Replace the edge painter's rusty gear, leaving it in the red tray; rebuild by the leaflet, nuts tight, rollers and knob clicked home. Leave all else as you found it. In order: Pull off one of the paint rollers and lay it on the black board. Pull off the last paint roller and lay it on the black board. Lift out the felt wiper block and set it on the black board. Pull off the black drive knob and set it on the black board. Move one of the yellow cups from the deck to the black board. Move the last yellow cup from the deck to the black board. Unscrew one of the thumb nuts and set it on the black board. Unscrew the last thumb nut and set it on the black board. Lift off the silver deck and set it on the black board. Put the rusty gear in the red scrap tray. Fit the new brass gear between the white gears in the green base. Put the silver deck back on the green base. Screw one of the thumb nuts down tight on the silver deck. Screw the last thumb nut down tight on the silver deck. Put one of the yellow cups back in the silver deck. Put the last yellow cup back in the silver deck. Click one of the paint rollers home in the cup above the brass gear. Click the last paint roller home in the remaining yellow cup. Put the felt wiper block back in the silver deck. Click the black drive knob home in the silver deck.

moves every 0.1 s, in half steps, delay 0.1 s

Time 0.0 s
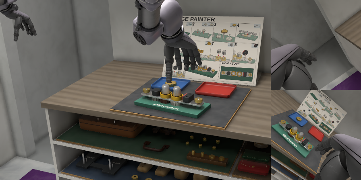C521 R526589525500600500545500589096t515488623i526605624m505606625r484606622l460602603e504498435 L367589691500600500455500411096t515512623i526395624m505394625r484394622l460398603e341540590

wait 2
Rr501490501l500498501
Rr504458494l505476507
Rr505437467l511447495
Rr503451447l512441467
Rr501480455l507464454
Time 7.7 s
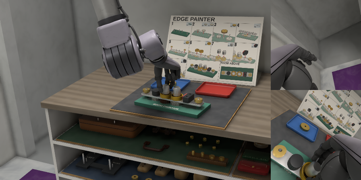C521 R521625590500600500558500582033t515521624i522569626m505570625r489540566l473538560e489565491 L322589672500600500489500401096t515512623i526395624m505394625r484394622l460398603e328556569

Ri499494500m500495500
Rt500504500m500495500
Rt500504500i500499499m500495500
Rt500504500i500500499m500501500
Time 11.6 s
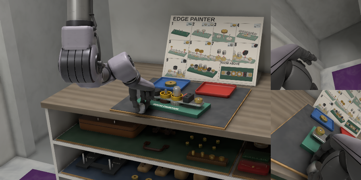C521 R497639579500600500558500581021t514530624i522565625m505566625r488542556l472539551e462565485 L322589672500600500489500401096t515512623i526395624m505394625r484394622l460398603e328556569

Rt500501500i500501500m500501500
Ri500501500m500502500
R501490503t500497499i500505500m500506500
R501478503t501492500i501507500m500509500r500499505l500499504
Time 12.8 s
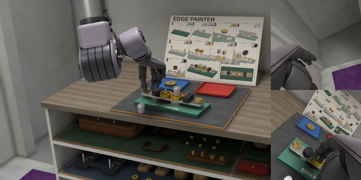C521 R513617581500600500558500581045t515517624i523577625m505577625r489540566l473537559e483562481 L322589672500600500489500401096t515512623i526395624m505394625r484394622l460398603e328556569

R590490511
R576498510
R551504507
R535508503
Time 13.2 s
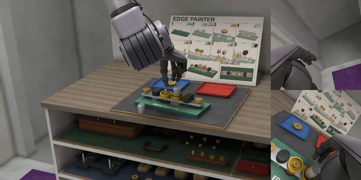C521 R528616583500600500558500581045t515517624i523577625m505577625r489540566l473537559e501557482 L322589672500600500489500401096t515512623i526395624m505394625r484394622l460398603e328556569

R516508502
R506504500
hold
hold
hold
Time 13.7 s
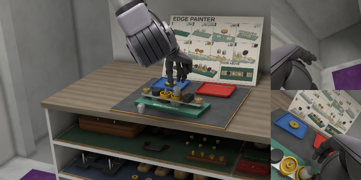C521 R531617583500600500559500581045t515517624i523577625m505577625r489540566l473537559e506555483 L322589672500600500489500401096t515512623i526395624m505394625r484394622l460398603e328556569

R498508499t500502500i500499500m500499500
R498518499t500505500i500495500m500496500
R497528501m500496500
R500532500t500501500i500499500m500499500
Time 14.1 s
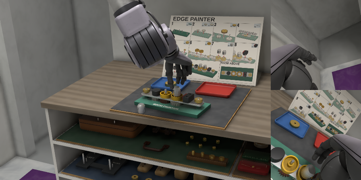C521 R531620583500600500558500581038t515521624i523573625m505574625r489540566l473537559e503557484 L322589672500600500489500401096t515512623i526395624m505394625r484394622l460398603e328556569

R500528500t501510498i500496499m500496499r500500499l500500499
R498522499t500500501i500499500m500499500r500501500l500500501
R500514500t500502500i500496500m500496500r500500501l500500501
R500508500t500502501i500497501m500497501r500500501
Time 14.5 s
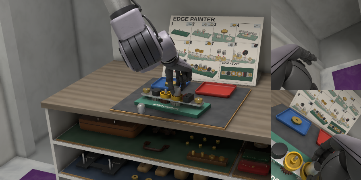C521 R530625583500600500558500581032t515523624i523570625m505571625r489540566l473537560e500558485 L322589672500600500489500401096t515512623i526395624m505394625r484394622l460398603e328556569

Ri500496500m500496500
Rt500504500i500495500m500496500
Rt500505500i500499500m500495500
R500500500t500505500m500501500
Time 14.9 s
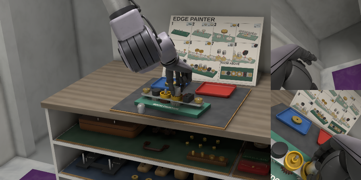C521 R531625583500600500558500581024t515528625i522567626m505567625r489540566l473537560e500559485 L322589672500600500489500401096t515512623i526395624m505394625r484394622l460398603e328556569

Rt500504500m500501500
Rt500509497i499493498m500494498r500500499l500500499
Rt502523491i499485496m500485495r500500497l500500497
Rt503528488i499483495m500483494
R500496500m500485494r500500497l500500497
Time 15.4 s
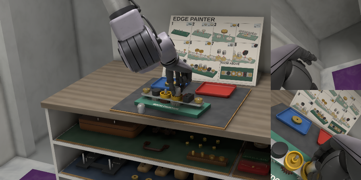C521 R531625583500600500559500581019t515532624i522565625m505566625r489540564l473537558e500559485 L322589672500600500489500401096t515512623i526395624m505394625r484394622l460398603e328556569

R500494500t503528488i499484495m500485494r500500497l500500498
R502492501t503529487i499483494m500484493r500500497l500500498
R502488501t504533484i498481493m500481491r500500497l500500498
Rt504536481i498479492m500480490r500500497l500500498
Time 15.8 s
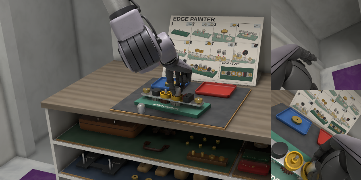C521 R531624584500600500559500581018t515532624i522565625m505566625r489540561l473537555e501558485 L322589672500600500489500401096t515512623i526395624m505394625r484394622l460398603e328556569

R500494500t503530487i499483495m500483493l500501498
R500494500t503527489i499485495m500485494r500501497l500501498
R501492498l500501498
R501486498
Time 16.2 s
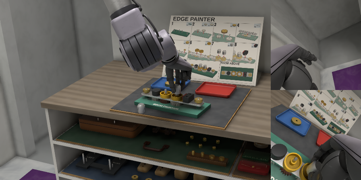C521 R531623584500600500559500581018t515532624i522565625m505566625r488541557l473538552e502558485 L322589672500600500489500401096t515512623i526395624m505394625r484394622l460398603e328556569

R503478497m500484493r500502499l500501499
R518474488
R535478475
R559486459
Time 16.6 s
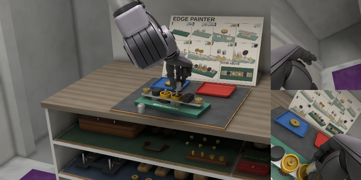C521 R533619582500600500559500581018t515532624i522565625m505566625r488543556l472539551e509552481 L322589672500600500489500401096t515512623i526395624m505394625r484394622l460398603e328556569

R574496447
R583506442
R583516442
R580528443
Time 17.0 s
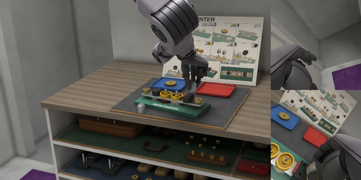C521 R548619571500600500558500581018t515532624i522565625m505566625r488543556l472539551e526534477 L323589672500600500489500401096t515512623i526395624m505394625r484394622l460398603e328556569

R575540445t505530487i499484495m500483493l500501500
R562552456t505533485i499482494m500482492
R548560465t506537481i498480492m500480490
R529556481t506538480i498479492m500479490
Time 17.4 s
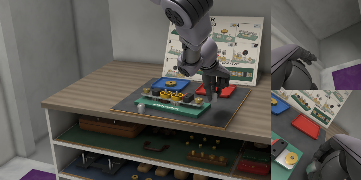C521 R561626561500600500558500581018t515532624i522565625m505565625r488543556l472540551e528532477 L323589672500600500489500401096t515512623i526395624m505394625r484394622l460398603e328556569

R514550491
R505536498
R500524500
R500514500t505532486i499482494m500482492l500500499
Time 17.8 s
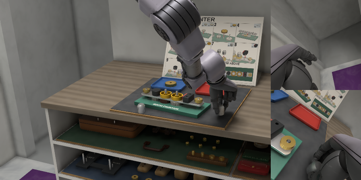C521 R565637559500600500558500581017t515533624i522564625m505565625r488543556l472540551e521542480 L322589672500600500489500401096t515512623i526395624m505394625r484394622l460398603e328556569

R500508500t504527489i499485495m500484493
R500504500
hold
hold
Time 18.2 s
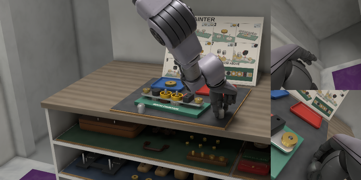C521 R565638559500600500558500581018t515532624i522565625m505565625r488543556l472540550e520543480 L322589672500600500489500401096t515512623i526395624m505394625r484394622l460398603e328556569

R500502500t502521492i499488496m500488495
Rt501507498i500496499m500496499
Rt500499500i500501500m500501500
hold
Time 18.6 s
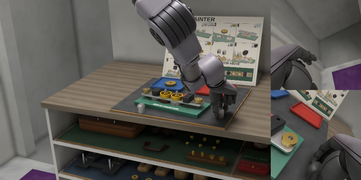C521 R565638559500600500558500581020t515530624i522565625m505565625r488543556l472540550e520543480 L322589672500600500489500401096t515512623i526395624m505394625r484394622l460398603e328556569

Ri500501500m500501500
R500500500t500500499i500501500m500501500
R500490500t500498500i500503500m500503500
R500478500t500492500i501507500m500507500r500499503l500499503
R503464499i501506500r500499505l501498505
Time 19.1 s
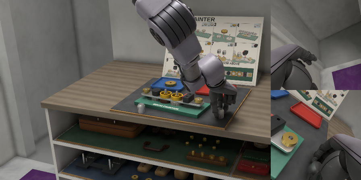C521 R565638559500600500558500581024t515529624i522567625m505568625r488543556l472540550e520543480 L322589672500600500489500401096t515512623i526395624m505394625r484394622l460398603e328556569

R499452502t500497500i500501500m500502500r500499505l501498506
R488446508t500497500i500501500m500502500r500499505l500499505
R473444520t500495500i500505500m500505500r500499505l500500504
R455454532t500491500i501509500m500509500r500499504
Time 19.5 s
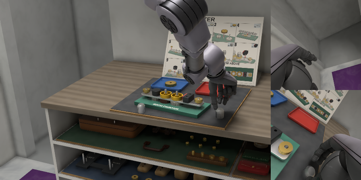C521 R564627560500600500558500581037t515522624i523573626m505574625r489541563l473538557e529531477 L323589672500600500489500401096t515512623i526395624m505394625r484394622l460398603e328556569

R440466545i501506500m500506500
R431480550m500502500
R428488554i500501500
R437496546
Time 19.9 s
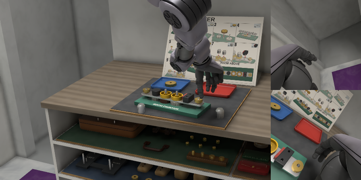C521 R551621569500600500559500581052t515514624i523580626m505581625r489540566l473538559e524537477 L322589672500600500489500401096t515512623i526395624m505394625r484394622l460398603e328556569

R446502539
R461506528
R476510518
R490506509
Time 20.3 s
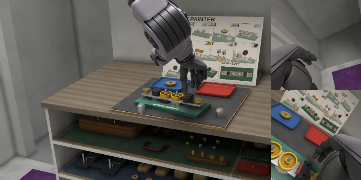C521 R542621576500600500558500581052t515513624i524580625m505581625r489540566l473538559e516546479 L322589672500600500489500401096t515512623i526395624m505394625r484394622l460398603e328556569

R497502503
hold
hold
R501514498
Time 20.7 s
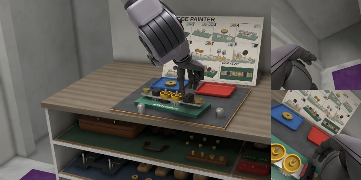C521 R540622577500600500558500581052t515513624i524580625m505581625r489540566l473538559e513548480 L322589672500600500489500401096t515512623i526395624m505394625r484394622l460398603e328556569

R501526498
R499532497
R500528500t500502500i500498500m500498500
R500520500t500505501i500495500m500495500
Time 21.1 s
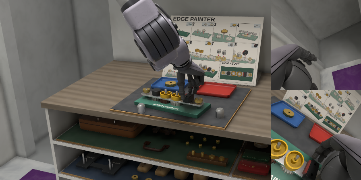C521 R541628577500600500558500581051t515514624i523580626m505580625r489540566l473538559e510552481 L322589672500600500489500401096t515512623i526395624m505394625r484394622l460398603e328556569

R500510500m500495500
Rt500504500i500495500m500495500
Rt500504500i500499500m500499500
Rt500505500
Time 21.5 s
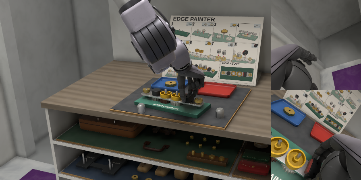C521 R541629577500600500558500581042t515519625i523576626m505576626r489540566l473538559e509553482 L322589672500600500489500401096t515512623i526395624m505394625r484394622l460398603e328556569

Rt500505499i500497499m500497499
Rt501512498i499492499m500492498r500500498l500500498
R502500501t501519495i499488498m500488497r500500497
Rt502520495i499488498r500500497l500500498
Rt502522495i499488498m500488497r500500497l500500498
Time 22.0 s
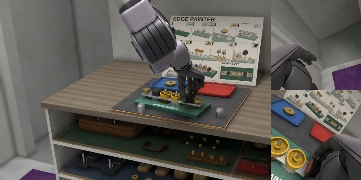C521 R541629577500600500558500581039t515520624i523574625m505574625r489541563l473538557e509553482 L322589672500600500489500401096t515512623i526395624m505394625r484394622l460398603e328556569

R500500500r500500497l500500498
Rl500500498
R500496500r500501497l500500498
R500490500
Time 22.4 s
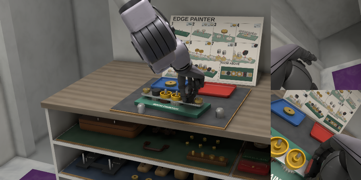C521 R541629577500600500558500581039t515520624i523574625m505574625r488541559l473538554e509552482 L322589672500600500489500401096t515512623i526395624m505394625r484394622l460398603e328556569

R500478500r500501497l500501498
R501468498
R510460491
R523456485r500501499l500501498
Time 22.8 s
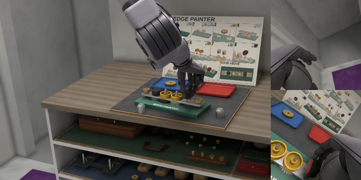C521 R541623576500600500559500581039t515520625i523574625m505574625r488542557l473539553e514548480 L322589672500600500489500401096t515512623i526395624m505394625r484394622l460398603e328556569

R544468470
R560488457
R564518452
R557544458
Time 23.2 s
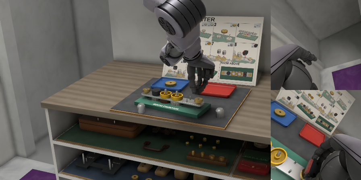C521 R552620569500600500558500581039t515520625i523574625m505574625r488543556l472540551e527534477 L323589672500600500489500401096t515512623i526395624m505394625r484394622l460398603e328556569

R541562471
R527566480
R513558490
R503546497
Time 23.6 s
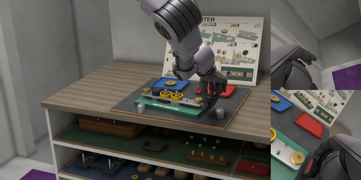C521 R558633564500600500558500581038t515520625i523574625m505574625r488543556l472540551e521541478 L322589672500600500489500401096t515512623i526395624m505394625r484394622l460398603e328556569

R502534501
R502524501
R501514498
R500508500
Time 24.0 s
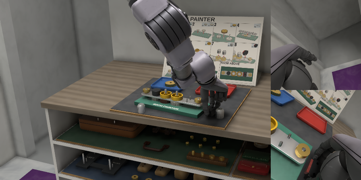C521 R558638564500600500558500581038t515520625i523574625m505574625r488543556l472540551e517546481 L322589672500600500489500401096t515512623i526395624m505394625r484394622l460398603e328556569

hold
R500502500
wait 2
R500502500t501511498i500494499m500495499
Rt501500500i500499500m500499500
Rt500499500i500501500m500501500
hold
R498496499t499500500i500501500m500501500
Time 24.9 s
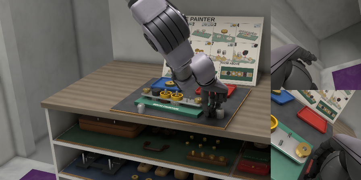C521 R559639564500600500558500581042t515518625i523574625m505575626r488543556l472540551e516547481 L322589672500600500489500401096t515512623i526395624m505394625r484394622l460398603e328556569

R500486500t500499500i500501500m500501500
R500474500t500495500i500505500m500505500
R499464502t500498500i500502500m500502500r500499503l500499502
R488456508t500497500i500504500m500504500r500499505l500499504
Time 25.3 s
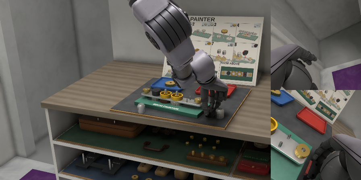C521 R558636564500600500559500581046t515516625i523577625m505577626r488543556l472540551e518545480 L322589672500600500489500401096t515512623i526395624m505394625r484394622l460398603e328556569

R473452520i500501500m500501500r500498506l501498505
R449454536i500501500r500499505l500499505
R431462550r500499504l500499504
R416470557r500499503l500500503
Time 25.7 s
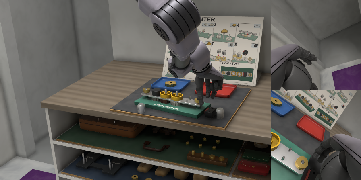C521 R553627568501600500558500581051t515514625i523580625m505580626r489541562l473538556e522540478 L323589672500600500489500401096t515512623i526395624m505394625r484394622l460398603e328556569

R415478559
R414486561r500500501
R413490563
R414496561r500500501
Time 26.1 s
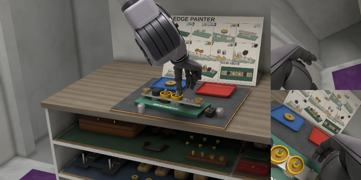C521 R536622580500600500559500581051t515513625i523580625m505580626r489540565l473538559e508553482 L323589672500600500489500401096t515512623i526395624m505394625r484394622l460398603e328556569

R415498559
R424500552500498500500
R438504544
R458508531
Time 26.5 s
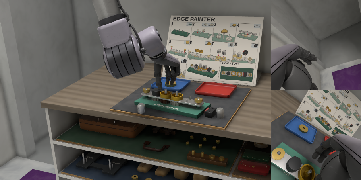C521 R518621593500600500558500581051t515513625i523580625m505580626r489540566l473538559e484567494 L322589672500600500489500401096t515512623i526395624m505394625r484394622l460398603e328556569

R471510519
R486506509
hold
hold
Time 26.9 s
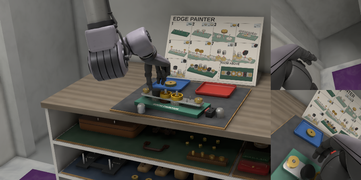C521 R512623597500600500558500581051t515513625i523580625m505580626r489540566l473538559e479569498 L322589672500600500489500401096t515512623i526395624m505394625r484394622l460398603e328556569

hold
R499512497t500502500i500498500m500498500
R499524497t500505500i500495500m500495500
R499530497t500505500m500495500
